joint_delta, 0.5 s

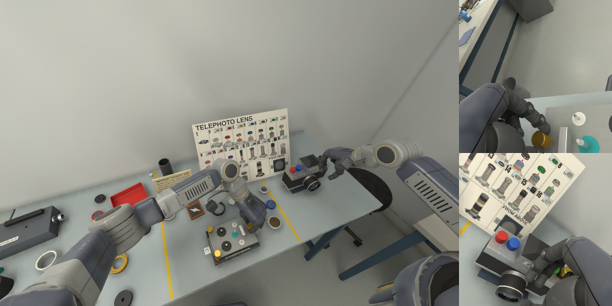R joints 86 73 -87 96 74 -58 -1, 484 -398 191, 0 0 -100, 99 17 0, 21, tips 14 29 124, 23 64 125, 7 65 125, -10 40 66, -21 39 60. L joints 0 53 -71 65 85 -80 -78, 375 -111 75, 0 0 -100, 68 74 0, 3, tips 6 -33 125, 26 -56 127, 6 -45 71, -10 -42 63, -21 -40 57. Torso joints 688. Base. Camera 114 -11 702, 70 -8 -71, -11 -99 0

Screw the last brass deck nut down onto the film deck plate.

R500500500501500500501500t500500500i500500501m500500500r500500500l500501499 L500500500500500500499511t506508499i492491499m500500499r500500500l500500500 B500500500
